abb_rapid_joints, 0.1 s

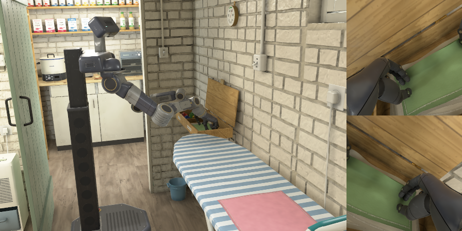R joints 23 58 -77 66 31 -53 52, 651 -74 17, 6 14 -99, 100 0 6, 13, tips 15 33 124, 23 60 125, 6 60 126, -10 40 66, -21 39 60. L joints 15 41 -41 68 15 -60 28, 650 104 17, 7 -14 -99, -100 -1 -7, 12, tips 15 -33 125, 24 -61 125, 7 -61 125, -10 -40 66, -21 -39 59. Torso joints 569. Base. Camera -1 -1911 651, 22 94 -26, 97 -23 -3
T_ROB_R: MoveAbsJ [22.8,57.8,-77.1,66.2,30.6,-53.0,52.1], vmax, fine, tool0;
T_ROB_R: g_MoveTo 12.7;
T_ROB_R: Set_thumb [15.5,32.8,124.5];
T_ROB_R: Set_index [23.3,60.5,125.2];
T_ROB_R: Set_middle [6.4,60.5,125.6];
T_ROB_R: Set_ring [-9.8,40.2,66.0];
T_ROB_R: Set_little [-21.2,39.0,59.6];
T_ROB_L: MoveAbsJ [15.0,41.2,-41.4,67.9,15.1,-60.0,28.4], vmax, fine, tool0;
T_ROB_L: g_MoveTo 12.5;
T_ROB_L: Set_thumb [15.0,-33.2,124.5];
T_ROB_L: Set_index [23.7,-60.7,125.3];
T_ROB_L: Set_middle [6.7,-60.6,125.1];
T_ROB_L: Set_ring [-9.8,-40.2,66.4];
T_ROB_L: Set_little [-21.2,-38.6,59.4];
Set_torso [568.8];
Set_base [0.0,0.0,0.0];

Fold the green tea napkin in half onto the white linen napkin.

T_ROB_R: MoveAbsJ [22.4,57.8,-77.0,65.6,30.7,-52.8,52.0], vmax, fine, tool0;
T_ROB_R: Set_thumb [14.5,32.8,124.5];
T_ROB_R: Set_index [23.5,60.6,125.9];
T_ROB_R: Set_middle [6.3,60.7,125.7];
T_ROB_R: Set_ring [-9.9,40.3,65.7];
T_ROB_R: Set_little [-20.9,38.8,60.2];
T_ROB_L: MoveAbsJ [14.8,41.2,-41.4,67.4,15.2,-59.7,28.4], vmax, fine, tool0;
T_ROB_L: g_MoveTo 13.5;
T_ROB_L: Set_thumb [15.1,-33.0,124.6];
T_ROB_L: Set_middle [6.9,-61.1,125.3];
T_ROB_L: Set_ring [-9.8,-40.2,66.7];
T_ROB_L: Set_little [-20.9,-38.6,59.4];
Set_base [0.1,-0.1,0.0];
